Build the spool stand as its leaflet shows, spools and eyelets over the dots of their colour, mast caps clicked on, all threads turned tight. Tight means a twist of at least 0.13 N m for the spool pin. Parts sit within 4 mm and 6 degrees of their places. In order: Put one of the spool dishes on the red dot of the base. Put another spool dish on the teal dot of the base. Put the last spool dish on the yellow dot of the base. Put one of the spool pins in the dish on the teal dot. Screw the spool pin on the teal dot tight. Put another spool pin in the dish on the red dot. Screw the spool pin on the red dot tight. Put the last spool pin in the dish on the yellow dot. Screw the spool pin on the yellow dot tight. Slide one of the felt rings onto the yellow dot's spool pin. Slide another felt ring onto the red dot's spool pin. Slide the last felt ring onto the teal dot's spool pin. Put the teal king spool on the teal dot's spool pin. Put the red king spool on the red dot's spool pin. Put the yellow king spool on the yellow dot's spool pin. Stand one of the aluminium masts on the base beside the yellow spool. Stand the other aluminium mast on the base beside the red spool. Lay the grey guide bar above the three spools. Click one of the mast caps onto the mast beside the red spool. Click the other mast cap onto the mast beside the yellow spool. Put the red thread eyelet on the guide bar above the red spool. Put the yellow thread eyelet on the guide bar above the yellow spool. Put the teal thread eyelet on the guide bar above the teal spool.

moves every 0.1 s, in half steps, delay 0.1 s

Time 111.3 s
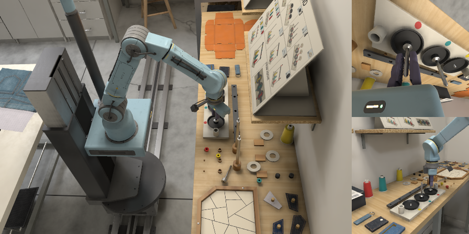C549 R513774486500600500434500576014e445680502

R497500493500394500500
R499500494500394500500
R500500493500398500500
R502500497500418500500
R504500498500442500486
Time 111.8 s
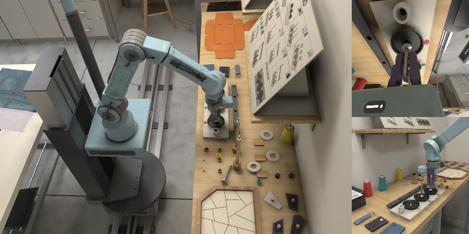C549 R513774484500600500401500486014e444680496

R503500499500472500500
R502500501500492500500
hold
R496500499500506500500
R496500499500534500500
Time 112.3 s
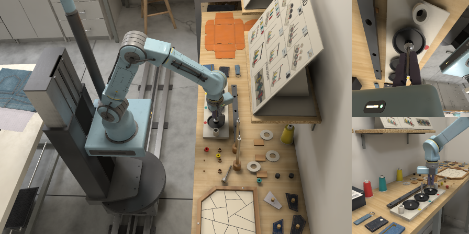C549 R514774484500600500409500459007e444680495

R494500501502568501500
R496500502502592501500
R496502502501604498500
R496502502501610498500
R498502503503612499500
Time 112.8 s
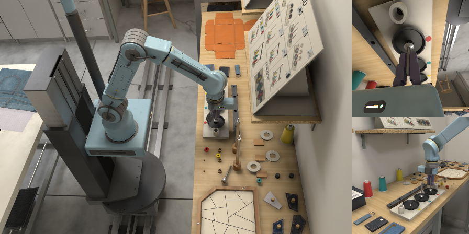C549 R514774485500600500402500519007e445680498

R498502503503610499500
R498502503501610498500
R499502502501612498500
R499502502503612499500e507502529
R499502502500612500500
